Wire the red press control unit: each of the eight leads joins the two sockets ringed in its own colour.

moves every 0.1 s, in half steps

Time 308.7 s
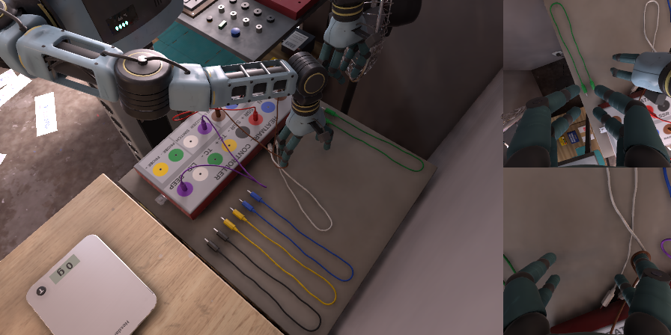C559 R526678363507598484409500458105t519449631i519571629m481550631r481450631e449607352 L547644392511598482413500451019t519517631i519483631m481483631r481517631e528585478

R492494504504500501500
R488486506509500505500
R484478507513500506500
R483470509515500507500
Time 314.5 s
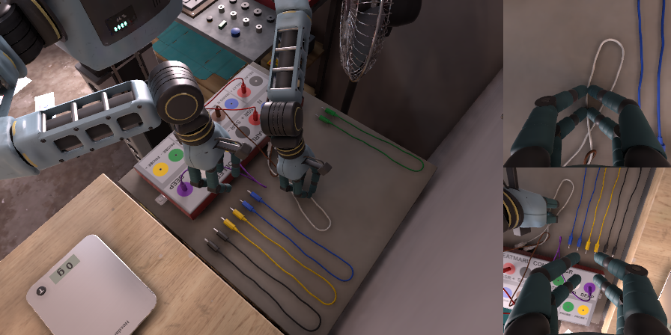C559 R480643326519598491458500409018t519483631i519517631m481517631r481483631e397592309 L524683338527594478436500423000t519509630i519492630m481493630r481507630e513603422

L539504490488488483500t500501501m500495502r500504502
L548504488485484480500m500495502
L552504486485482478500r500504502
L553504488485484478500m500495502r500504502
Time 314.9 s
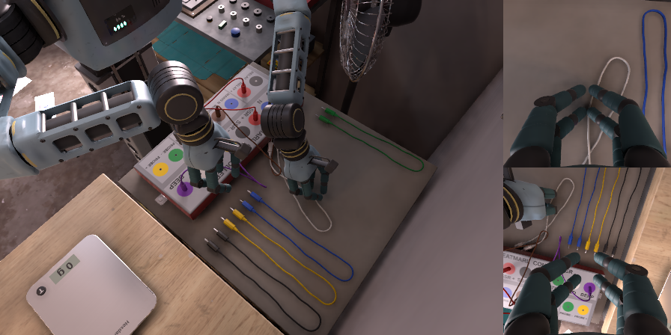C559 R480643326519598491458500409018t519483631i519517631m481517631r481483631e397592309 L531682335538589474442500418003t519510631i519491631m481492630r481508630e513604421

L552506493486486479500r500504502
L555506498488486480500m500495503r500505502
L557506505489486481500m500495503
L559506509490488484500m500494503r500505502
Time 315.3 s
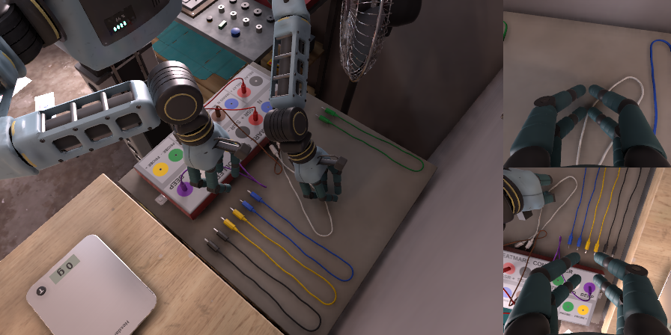C559 R480643326519598491458500409018t519483631i519517631m481517631r481483631e397592309 L539682334549582471449501414003t519510631i519491631m481492631r481509631e512604420

L558508513491488485500r500504502
L559508516493490487500r500503502
L556508519494490488500r500502502
L558508521496490489500m500494502
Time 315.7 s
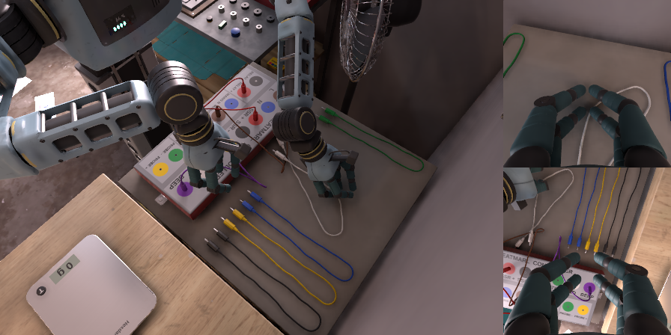C559 R480643326519598491458500409018t519483631i519517631m481517631r481483631e397592309 L548681336556577471454500411003t519510631i519491631m481491631r481512632e513605421

L557508522498492490500m500494502r500500501
L557510522498492490500r500499500
L557510522498492490500m500496501r500498500
L555510521498490490500r500497500
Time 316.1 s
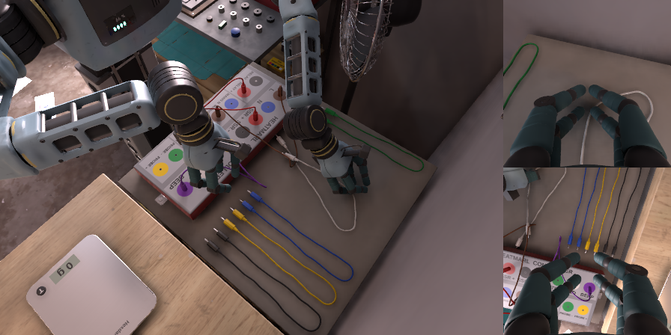C559 R480643326519598491458500409018t519483631i519517631m481517631r481483631e397592309 L556681339561574472458500409003t519510631i519491631m481489632r481513632e514606422

L549508522496492492500r500497500
L537508517498494493500m500497501r500497500
L526508513r500497500
Lm500497501
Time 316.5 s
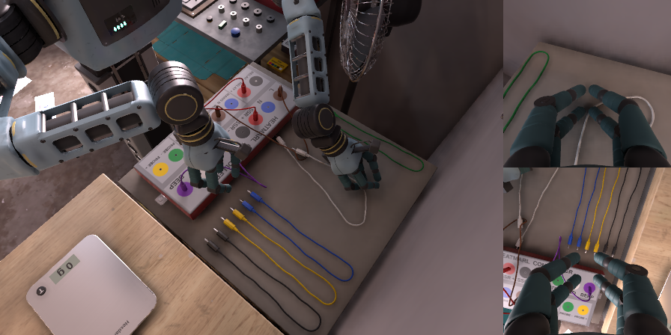C559 R480643326519598491458500409018t519483631i519517631m481517631r481483631e397592309 L562681341565571473461500408003t519510631i519491631m481490631r481510632e514607423

Lr500498500
hold
hold
L512508502498500496500
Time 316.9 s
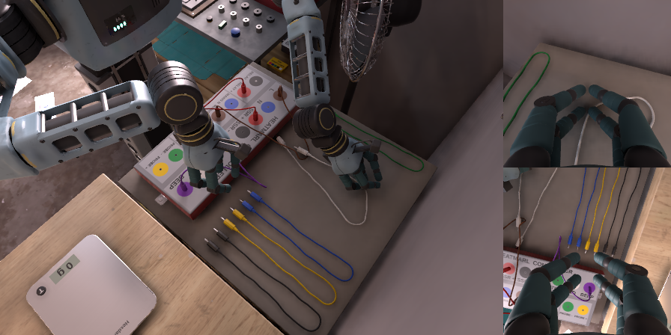C559 R480643326519598491458500409018t519483631i519517631m481517631r481483631e397592309 L562681341565571473462500408003t519510631i519491631m481490631r481510632e514607423

L518508499498502493500r500498499
L528508494496504489500m500498501
L533506491496504486500
L536506488494504485500r500501500
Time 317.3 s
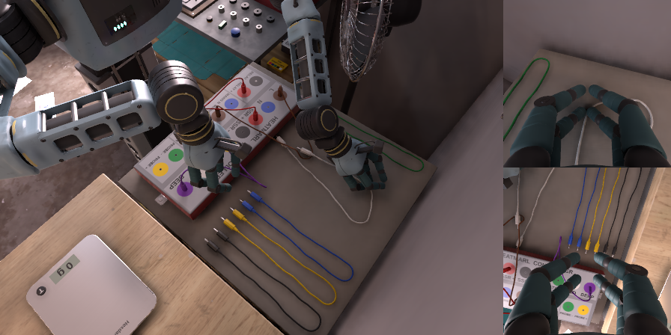C559 R480643326519598491458500409018t519483631i519517631m481517631r481483631e397592309 L566681340568567471460500408003t519510631i519491631m481491631r481507630e513609422

L537506486494506485500r500502501
L537506486493506484500m500496502r500503501
L536504488491506485500
L533504491493506487500r500504501
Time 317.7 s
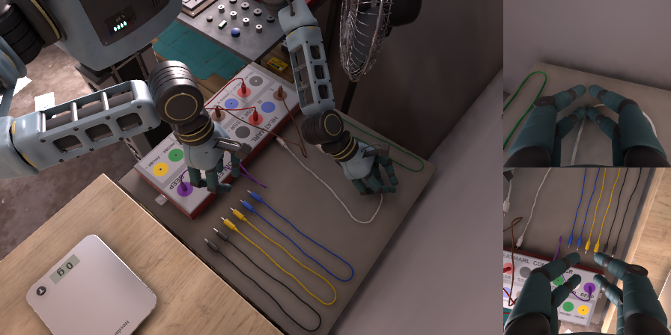C559 R480643326519598491458500409018t519483631i519517631m481517631r481483631e397592309 L571681337572560466458500409003t519510631i519491631m481491631r481508630e510612420

L527504491493504489500m500496502
L518504497r500503501
Lm500496502
hold
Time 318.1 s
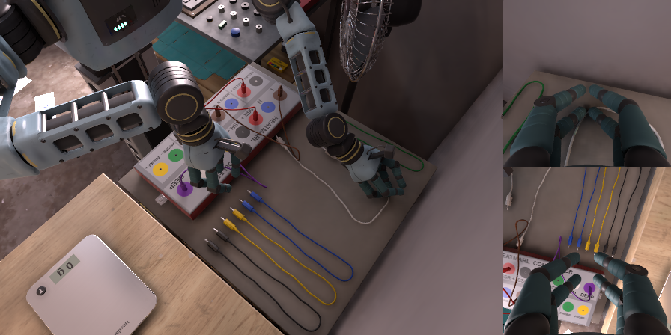C559 R480643326519598491458500409018t519483631i519517631m481517631r481483631e397592309 L575681336574556464456500410003t519510631i519491631m481491631r481510631e508615419

hold
hold
Lr500501501
hold
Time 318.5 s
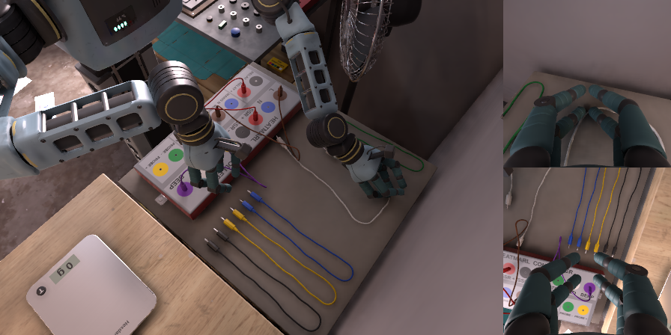C559 R480643326519598491458500409018t519483631i519517631m481517631r481483631e397592309 L575681335574556464456500410003t519510631i519491631m481490631r481510631e508615419

L499498504t500507500i500492500m500488501r500509501
L498486506m500487500r500511500
L493470509500502500500t500506500i500494500m500487500r500511500
L486450512502502501500m500495499r500504499
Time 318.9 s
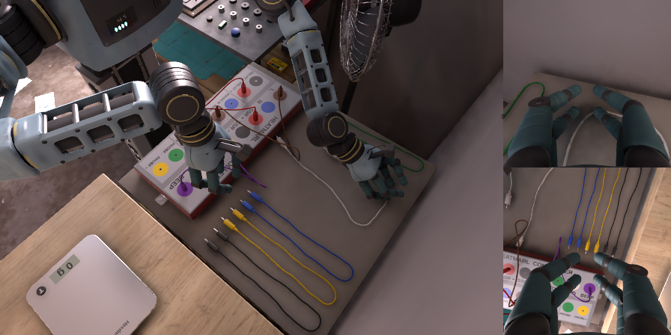C559 R481644325519598491458500409018t519483631i519517631m481517631r481483631e397592309 L575680336574556463456500410016t519516631i519484631m481479632r481519632e510613420

L468440518508506509500m500502500r500499500e538430526
L441444519517514521500m500505500r500497500e538420533
Re504496501 L411456521527522537500r500497500
L386470521535530549500
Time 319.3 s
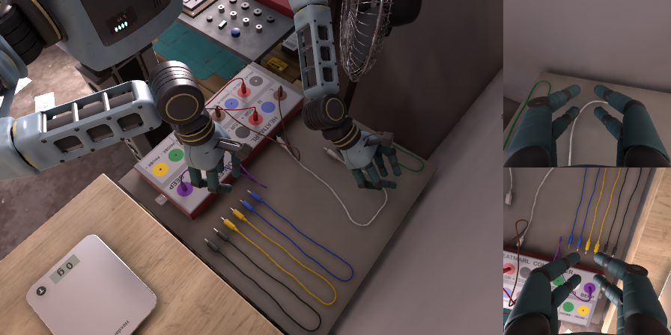C559 R480643326519598491458500409018t519483631i519517631m481517631r481483631e397592309 L567671338566565463450502413018t519517631i519483631m481482632r481518631e517600426

L372482523540534555500
L367494522539536557500
L378508521534532550500
L399526524527524540500
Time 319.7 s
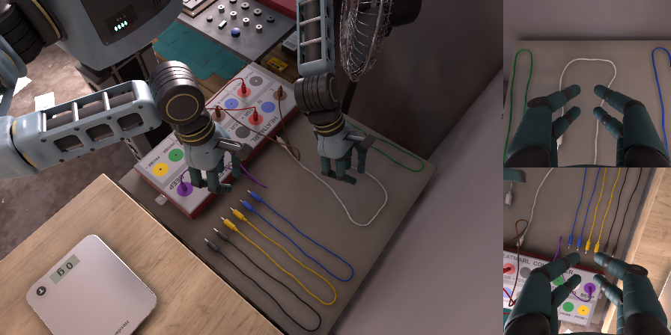C559 R480643326519598491458500409018t519483631i519517631m481517631r481483631e397591309 L546670341537588470434502425018t519517631i519483631m481483632r481517631e519594429

L424540524519516528500
L448546523
L469540516
L483526512
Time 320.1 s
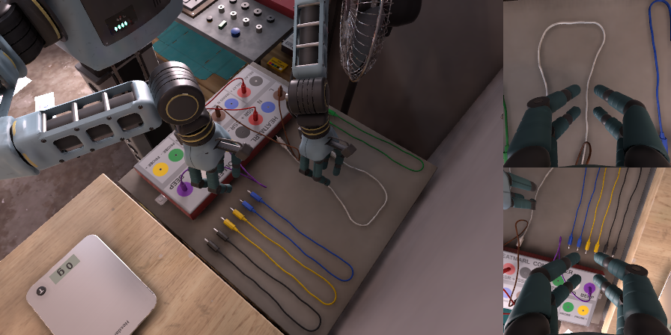C559 R480643326519598491458500409018t519483631i519517631m481517631r481483631e397591309 L535677345525594476429500429018t519517631i519483631m481483632r481517631e520596430

L492512507
hold
hold
hold
L502500504t500494500i500505500m500506500r500494500
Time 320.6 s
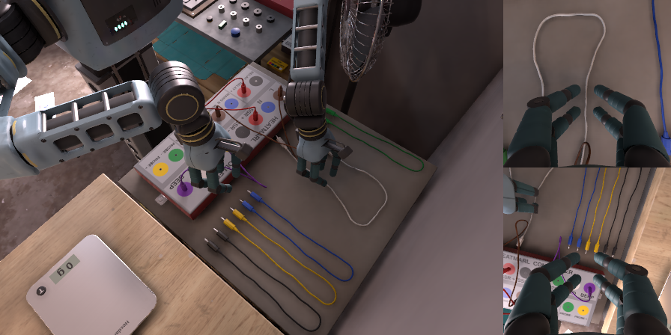C559 R480643326519598491458500409018t519483631i519517631m481517631r481483631e397591309 L535679345524594476429500429018t519517631i519483631m481483632r481517631e520597430

L502502507
L502506507t500494500i500505500m500506500r500494500
L501508506t500496499i500506498m500506498r500494498
L500512503t500488495i500518492m500518492r500482492
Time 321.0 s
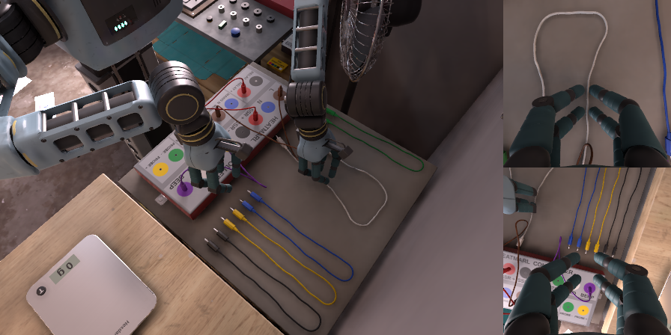C559 R480643326519598491458500409018t519483631i519517631m481517631r481483631e397591309 L535680346524594476429500429003t519509631i519490630m481491631r481509630e520598430

L499514502t500499500i500502500m500501500r500499500
L499518502
L498520503
Li500498501
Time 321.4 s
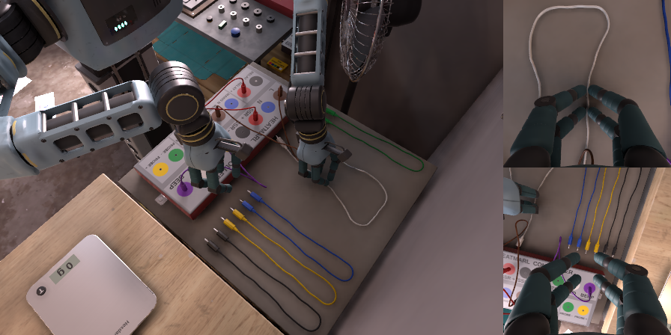C559 R480643326519598491458500409018t519483631i519517631m481517631r481483631e397591309 L535683346524594476429500429001t519509631i519492631m481491631r481509631e519599429

L499508502500502500500t500501500
L495508493498508499500
L492506481495514496500
L486506466489522494500r500502501
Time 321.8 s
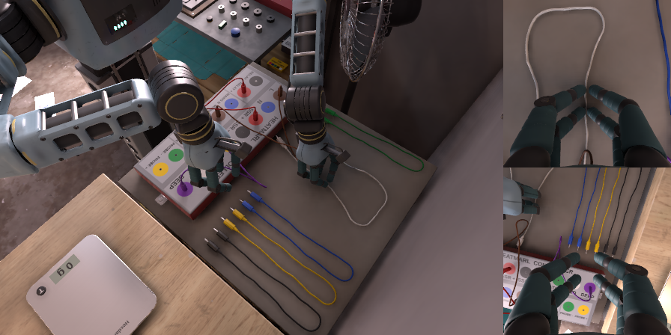C559 R480643326519598491458500409018t519483631i519517631m481517631r481483631e397591309 L534683344524593474426500433003t519510631i519491631m481490631r481508630e519600429

L485506455486528492500
L482506449485532490500
L481506447485534490500r500503501
L480506448485532490500
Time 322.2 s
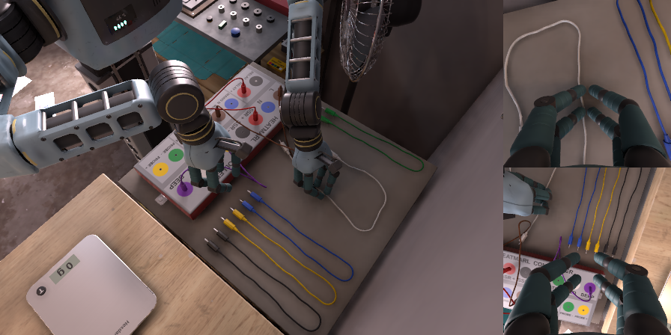C559 R480643326519598491458500409018t519483631i519517631m481517631r481483631e397591309 L532682336523590463415500447003t519510631i519491631m481490630r481508630e518601427

L480506448483532492500
L480506448482530493500m500499502r500504502
L480506448482528493500
L480506448482526493500
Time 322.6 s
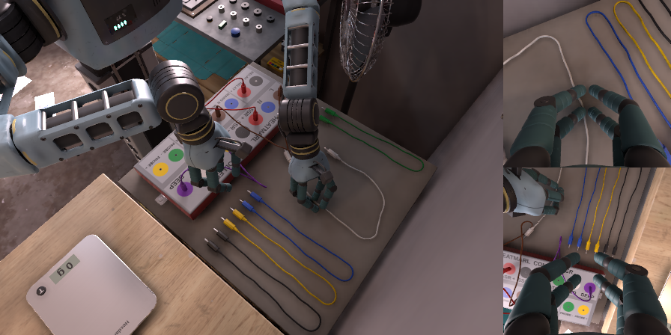C559 R480643326519598491458500409018t519483631i519517631m481517631r481483631e397591309 L529682328520585452408500462003t519510631i519491631m481491631r481509631e516604424

L480506448482524493500
L479508450481522495500
L480508451481522495500r500504501
L479508455483520496500
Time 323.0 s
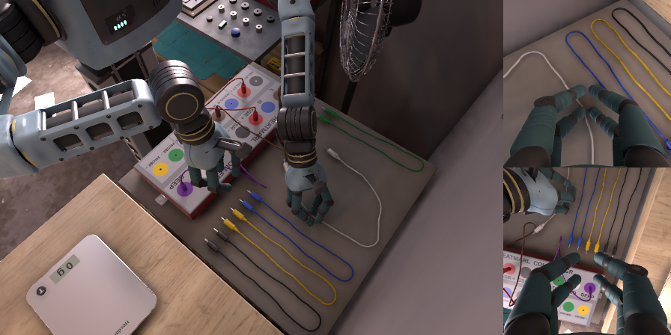C559 R480643326519598491458500409018t519483631i519517631m481517631r481483631e397591309 L526682320517581443404500472003t519510631i519491631m481491631r481509631e513607422

L483508463485516496500
L489508476
hold
L497508495497502500500m500498501
